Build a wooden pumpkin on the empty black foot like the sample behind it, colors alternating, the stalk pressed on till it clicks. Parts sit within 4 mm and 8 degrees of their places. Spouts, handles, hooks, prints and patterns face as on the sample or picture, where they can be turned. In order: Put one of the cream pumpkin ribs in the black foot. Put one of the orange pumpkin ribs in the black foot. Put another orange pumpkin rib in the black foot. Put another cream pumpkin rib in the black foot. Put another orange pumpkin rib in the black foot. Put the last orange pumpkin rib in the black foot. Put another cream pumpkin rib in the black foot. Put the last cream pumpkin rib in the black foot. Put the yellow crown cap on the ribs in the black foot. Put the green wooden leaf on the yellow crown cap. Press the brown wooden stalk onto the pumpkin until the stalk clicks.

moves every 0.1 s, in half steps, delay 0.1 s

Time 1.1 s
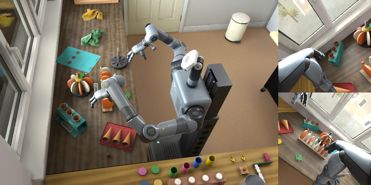C551 R503805578500600500401500483096t517487622i529606624m506607625r487540567e586811618 L449806481500600500598500517096t517513622i529394623m506393625r482393621e521779411

Rt500511502i499489501m500488500 L505494478500498500500
Rt500512501i499489500m500488500 L508488453500494500500
Rt500512500i499488500m500488500 L513482431500492500500
Rt500510500i499488500m500488500 L517478414500492500500
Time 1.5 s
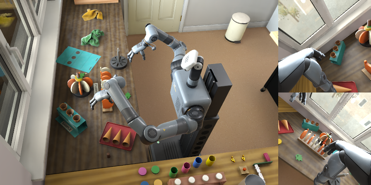C551 R502805578500600500401500483078t517499624i528593624m506595625r487540567e586811618 L451804473500600500598500520096t517513622i529394623m506393625r482393621e524778404

Rt500511500i499487500m500488500 L517478407500492500500
Rt500513500i499488500m500488500 L516476405500490500500
Rt500511500i499488500m500488500 L517476407500490500500
Rt500510500i499488500m500488500 L517476407499490498500
